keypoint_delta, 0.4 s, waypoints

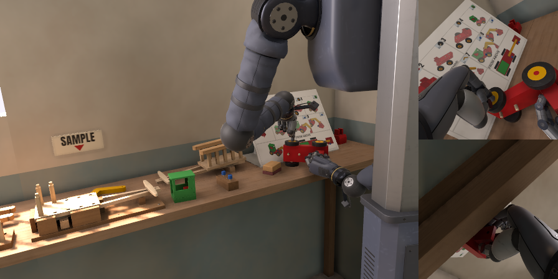R 396 395 1219, 28 -28 92, -95 2 30, 24, tips 15 26 124, 25 65 125, 7 65 126, -10 43 56, -22 42 51. L 307 334 1282, 7 98 19, -30 20 -93, 0, tips 21 -43 81, 18 -44 123, 6 -43 75, -10 -40 66, -22 -39 60. Base. Camera 443, -2 24 97, 100 7 0

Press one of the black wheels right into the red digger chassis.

R500501502485500504515500495t502535486i497483494m499483492r500500500l501500500 L502521499496502493497503494t501499500i498491503m500500500r500500500l500500501
